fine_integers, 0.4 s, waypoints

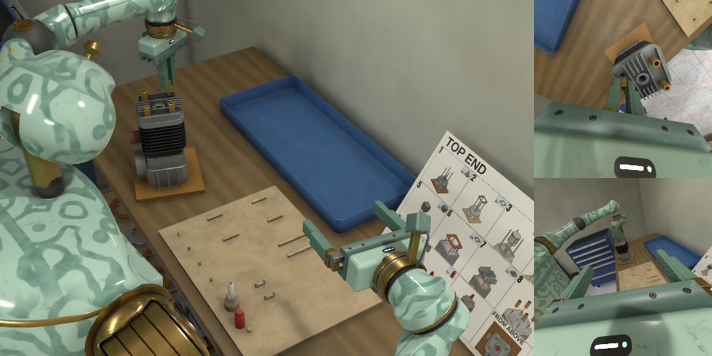R 424 -200 389, 24 97 -7, 97 -24 -9, 110. L 551 487 247, 0 0 -100, -95 -31 0, 11. Base. Camera -153 -722 1109, 49 60 -64, 77 -64 -1
42353,-19967,38884,-14734,-10569,-12820,11000,55090,48696,24744,-25391,18483,80,1108,0,0,0

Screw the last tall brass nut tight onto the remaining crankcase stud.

42342,-19975,38885,-14733,-10570,-12822,11000,55049,48739,23628,-25382,18497,80,13,6,-1,-4
